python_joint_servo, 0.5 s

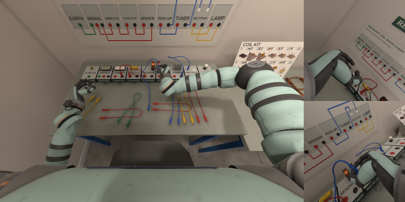R joints 78 37 -96 101 22 -91 -139, 584 -35 159, 72 63 -30, 64 -76 -6, 0, tips 15 30 89, 16 47 91, 5 38 52. L joints -15 24 4 130 15 -23 112, 434 292 199, 76 -65 0, -65 -76 0, 11, tips 15 -23 90, 14 -57 91, 5 -37 62. Torso joints 286. Base. Head 0 55. Camera 105 1 578, 50 0 -86, 0 -100 0
right.servo_j([1.364, 0.645, -1.675, 1.765, 0.389, -1.580, -2.420])
right.gripper.move(0.000)
right.move_thumb(0.015, 0.030, 0.089)
right.move_index(0.016, 0.047, 0.091)
right.move_middle(0.005, 0.038, 0.052)
left.servo_j([-0.259, 0.420, 0.067, 2.275, 0.257, -0.402, 1.957])
left.gripper.move(0.011)
left.move_thumb(0.015, -0.023, 0.090)
left.move_index(0.014, -0.057, 0.091)
left.move_middle(0.005, -0.037, 0.062)
torso.move(0.286)
base.move(0.000, 0.000, 0.000)
head.move(0.001, 0.962)

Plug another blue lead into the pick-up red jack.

right.servo_j([1.238, 0.536, -1.768, 1.383, -0.098, -1.329, -2.190])
right.move_thumb(0.018, 0.048, 0.079)
right.move_index(0.020, 0.028, 0.077)
left.servo_j([-0.259, 0.420, 0.068, 2.278, 0.258, -0.404, 1.958])
left.gripper.move(0.012)
left.move_thumb(0.014, -0.023, 0.090)
head.move(0.000, 0.960)
